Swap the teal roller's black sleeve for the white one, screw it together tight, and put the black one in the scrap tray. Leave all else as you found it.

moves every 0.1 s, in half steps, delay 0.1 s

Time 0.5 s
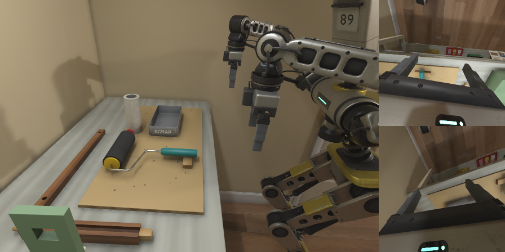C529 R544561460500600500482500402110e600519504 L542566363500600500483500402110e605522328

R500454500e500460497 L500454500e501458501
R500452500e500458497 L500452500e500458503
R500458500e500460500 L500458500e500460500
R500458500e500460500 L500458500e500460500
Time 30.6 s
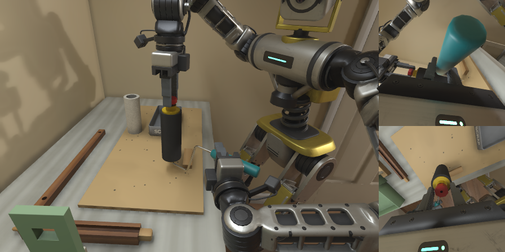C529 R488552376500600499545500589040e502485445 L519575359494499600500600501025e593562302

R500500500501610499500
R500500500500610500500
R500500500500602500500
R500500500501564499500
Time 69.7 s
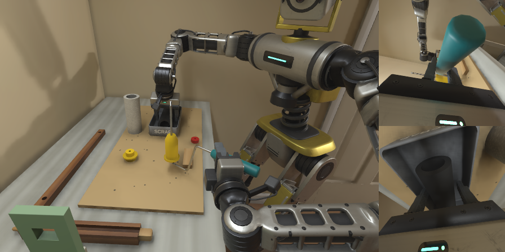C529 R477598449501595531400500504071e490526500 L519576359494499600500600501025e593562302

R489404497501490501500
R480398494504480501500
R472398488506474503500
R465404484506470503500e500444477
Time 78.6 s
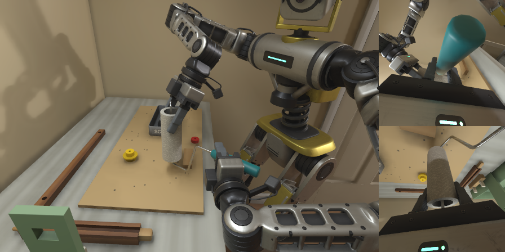C529 R485568374455587481540500408062e490505452 L519576359494499600500600501025e593562302

hold
hold
R501498501
R506488503
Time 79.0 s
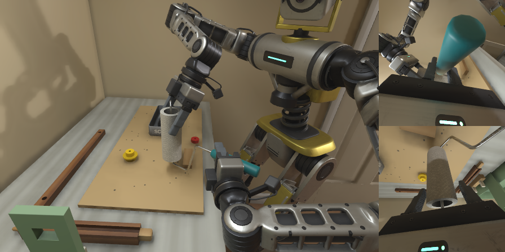C529 R485568374455587481540500408080e490505452 L519576359494499600500600501025e593562302

R511476506
R521454510
R523438517500500497500
R487450524503498492500
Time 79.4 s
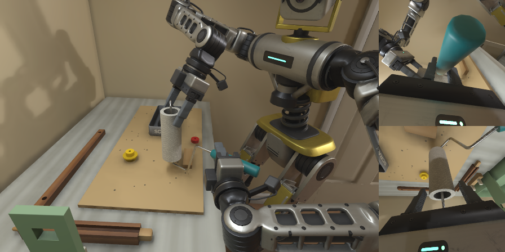C529 R489559376456588481540500408080e491500454 L519576359494499600500600501025e593562302

R443472531507498484500
R416496529510498482500
R406512525510498482500
R405522523510498482500
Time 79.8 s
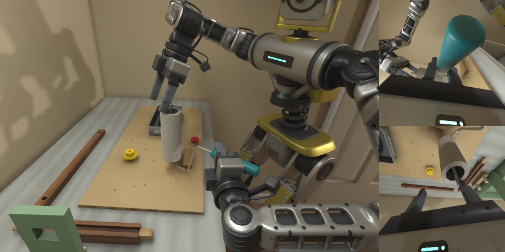C529 R473557382468594486542500409080e488503462 L519576359494499600500600501025e593562302

R408530523509498480470
R422550521510498479500
R438570517511496477500
R460586511510496479500
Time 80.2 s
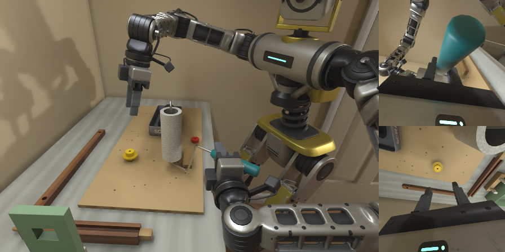C529 R455568386484599493544500410050e486513459 L519576359494499600500600501025e593562302

R482596507509498483500
R496594504507498484500
R501582501507498487500
R503558500506498492500
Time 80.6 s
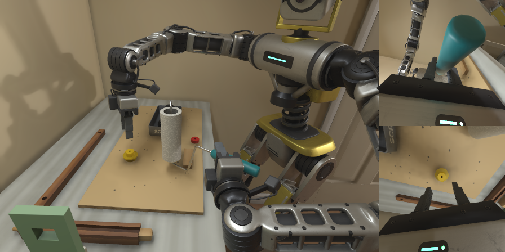C529 R453588388497600499545500411050e486524453 L519576359494499600500600501025e593562302

R503536500503500494500
R501516501
hold
hold
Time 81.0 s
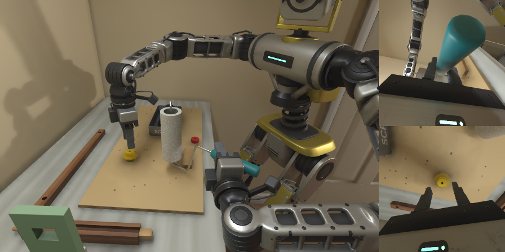C529 R453593388500600500545500411050e486527451 L519576359494499600500600501025e593562302

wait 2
R499510499
R499522499500502500500
R500534500
R500540500500502500500
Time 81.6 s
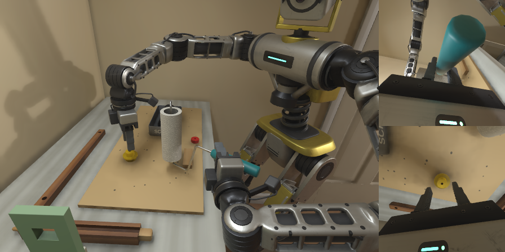C529 R453596387500600500544500410050e486529450 L519576359494499600500600501025e593562302

R500538500
R500528500
R500514500
hold
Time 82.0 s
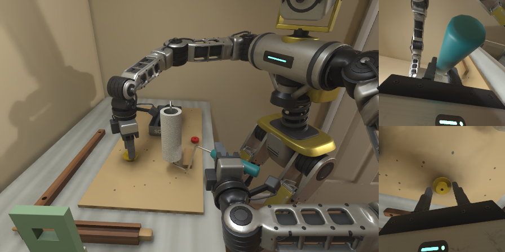C529 R453603387500600500544500410050e487533450 L519576359494499600500600501025e593562302

hold
R500500500500500500460
R500500500500500500460
R500500500500500500460
